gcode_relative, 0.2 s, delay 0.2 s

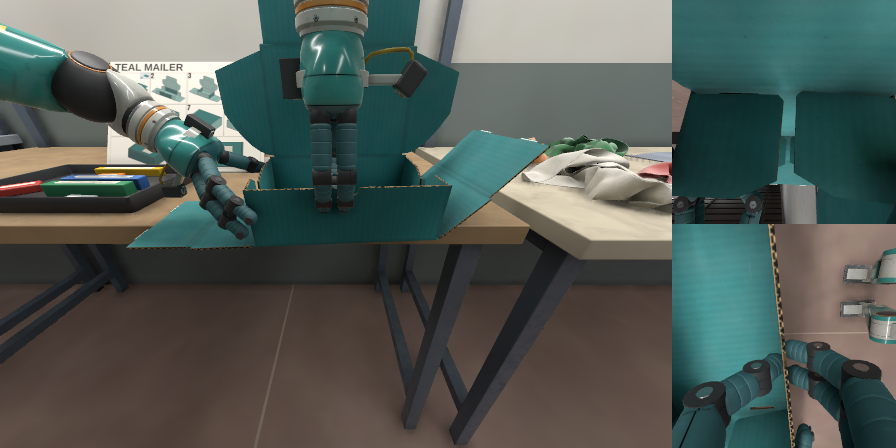R 437 2 866, 2 -1 -100, -100 -3 -2, 0, tips 0 -7 145, 12 7 146, -12 8 146. L 508 101 841, 3 -81 -59, 100 1 3, 126, tips 0 95 133, 12 -92 135, -12 -91 135. Base. Head 0 28. Camera 190 0 962, 88 0 -47, 0 -100 0

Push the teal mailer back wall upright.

T1 M100 (thumb) 0.0 -7.3 5.0
T1 M100 (index) 0.0 6.4 3.9
T1 M100 (middle) 0.0 6.8 3.9
T2 G91 G1 X0.6 Y-2.5 Z0.1 A0.0 B0.0 C1.5 S125.8
T2 M100 (thumb) 0.0 -1.0 0.1
